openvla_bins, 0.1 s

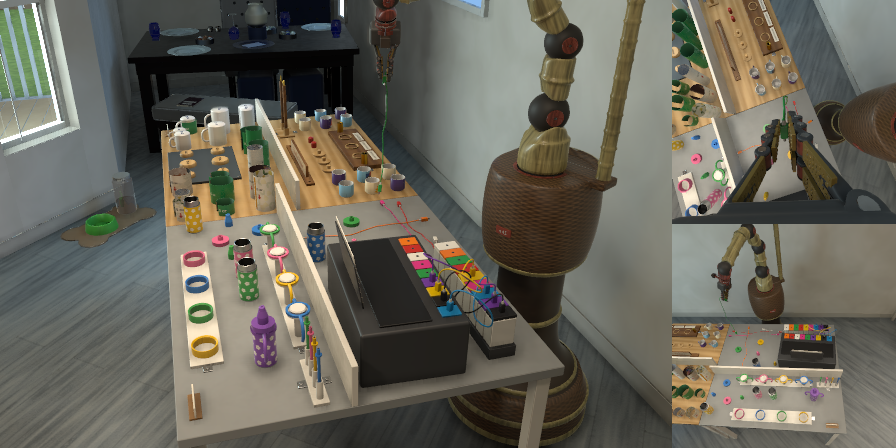R 158 -486 2129, 4 64 76, 100 2 -8, 11. Base. Camera 1102, -1 -88 -47

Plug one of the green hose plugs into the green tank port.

130 117 114 137 112 120 1 128 128 128
